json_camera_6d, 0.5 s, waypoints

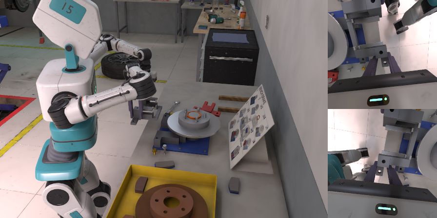R -138 34 1555, 1 83 56, 99 8 -15, 36. L -108 -47 1707, -2 93 37, -98 -9 15, 36. Base. Camera 909, 0 -88 -47
{"right": {"position": [-0.138, 0.034, 1.555], "rotation": [0.171, -0.553, 0.815, 0.985, 0.084, -0.150], "gripper": 0.036}, "left": {"position": [-0.108, -0.047, 1.707], "rotation": [-0.173, 0.364, -0.915, -0.985, -0.086, 0.152], "gripper": 0.036}, "base": [0.000, 0.000, 0.000]}

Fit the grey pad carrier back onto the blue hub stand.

{"right": {"position": [-0.110, 0.094, 1.579], "rotation": [0.192, -0.544, 0.817, 0.981, 0.088, -0.173], "gripper": 0.026}, "left": {"position": [-0.076, 0.014, 1.731], "rotation": [-0.197, 0.360, -0.912, -0.980, -0.087, 0.177], "gripper": 0.000}, "base": [0.000, 0.000, 0.001]}
